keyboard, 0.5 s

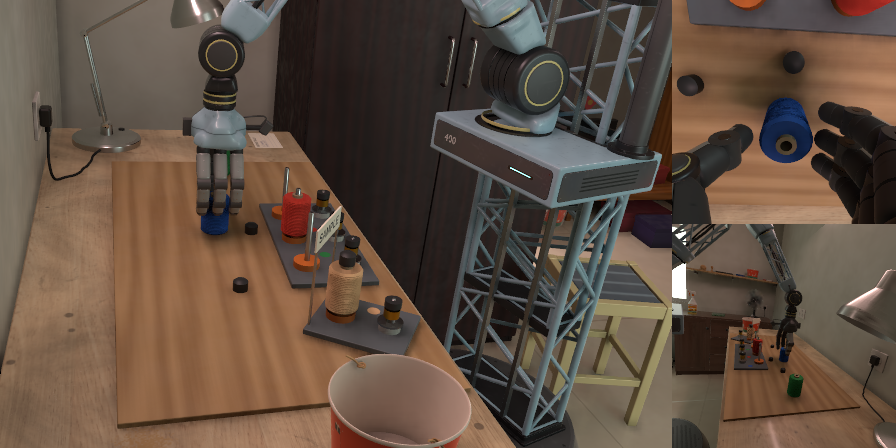R -177 537 1273, 0 100 0, 26 0 -97, 63, tips 0 -44 176, 30 42 178, 0 42 178, -30 42 178. Camera 623, 4 41 91, 99 -11 0

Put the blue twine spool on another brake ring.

> f17 s1 x11 thumb 0 7 0 index 0 -8 0 middle 0 -7 0 ring 0 -7 0
